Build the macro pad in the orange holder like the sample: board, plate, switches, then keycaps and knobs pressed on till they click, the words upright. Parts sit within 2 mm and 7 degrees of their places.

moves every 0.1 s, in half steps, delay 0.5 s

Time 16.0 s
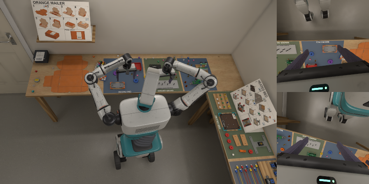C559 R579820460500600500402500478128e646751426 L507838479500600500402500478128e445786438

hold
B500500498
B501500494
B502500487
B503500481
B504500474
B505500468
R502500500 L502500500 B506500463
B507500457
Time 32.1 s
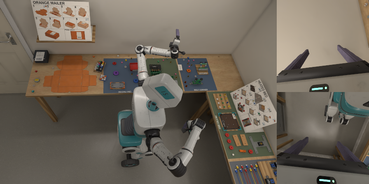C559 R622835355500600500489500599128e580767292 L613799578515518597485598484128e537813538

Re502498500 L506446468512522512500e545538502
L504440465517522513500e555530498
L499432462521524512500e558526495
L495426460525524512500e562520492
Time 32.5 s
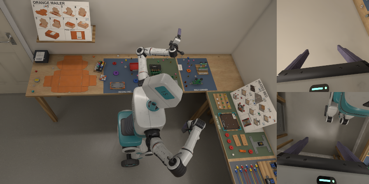C559 R622835355500600500489500599128e580767292 L615792574527518595475596488128e541821539

L488418458528522509500e569512489
L477408464528516499500e584506482
L460412491516506477500e598508471
L448434528498498458500e597512463
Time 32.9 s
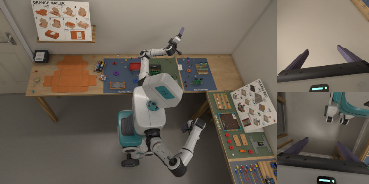C559 R622836355500600500489500599128e580767292 L616779566542512590466594503128e553829538

L443464553484492450500e595516456
L441494566477490453500e594510448
L450522570472488458500e587506443
L459540573468484459500e585504435
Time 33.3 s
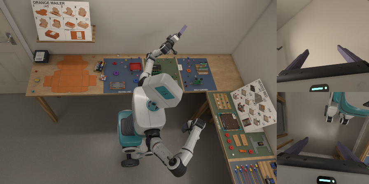C559 R622835355500600500489500599128e580767292 L612760558554496584467591526128e571831534

L463554576466478462500e580502430
L471570571467474466500e571500425
L479584561467472474500e563502425
L489594549468472482500e558502420
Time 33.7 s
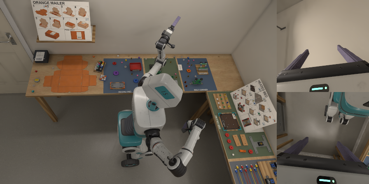C559 R622835355500600500489500599128e580767292 L599754570548489587499599513128e592832523

L497600537468472490500e553500417
L504600524469476498500e544494420
L512596512472478505500e536492422
L517590503478482510500e530496423
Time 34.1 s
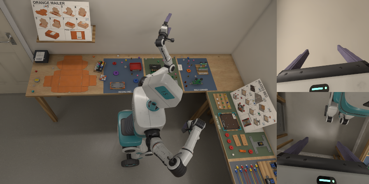C559 R622835355500600500489500599128e580767292 L592767585533500594526596491128e608832507

L521580494480486514500e522496433
L522568490483490515500e518490435
L524556485486492515500e515490438
L523546483489494516500e510494447
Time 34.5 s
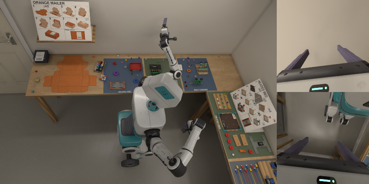C559 R622835355500600500489500599128e580767292 L593788592516521596535590475128e618830490

L521538484491496516500e506496458
L520530486494498513500e505496460
L516524489496500511500e503492471
L513516492496500509500e502496479
